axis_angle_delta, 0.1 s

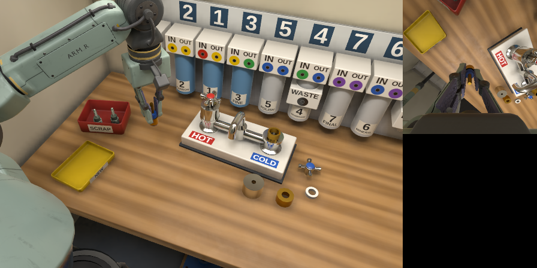R 638 94 191, -1 0 -100, 76 -65 -1, 16. Camera 154 -195 689, 65 23 -72, 34 -94 1

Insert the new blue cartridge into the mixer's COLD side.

position: 2.3 -5.1 0.7; rotation: -0.08 -0.09 -0.99 4.3; gripper: 0.0
